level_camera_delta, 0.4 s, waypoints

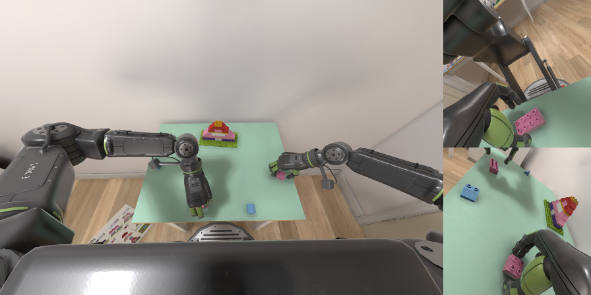R 251 577 263, 1 100 0, -95 1 31, 47, tips 15 16 124, 24 78 126, 6 78 125, -10 40 66, -21 39 59. L -88 541 142, 0 100 -1, -25 1 97, 54, tips 15 -12 124, 24 -81 125, 6 -81 125, -10 -40 66, -22 -39 59. Base. Head -1 55. Camera 1347, 0 82 57, 100 0 0

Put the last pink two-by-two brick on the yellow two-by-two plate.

R500500500500500500487t500505500i500491500m500493500r499500500l500500501 L500500500t500500500i500499500m500500500r500500500l501500499 B500500500 E499499
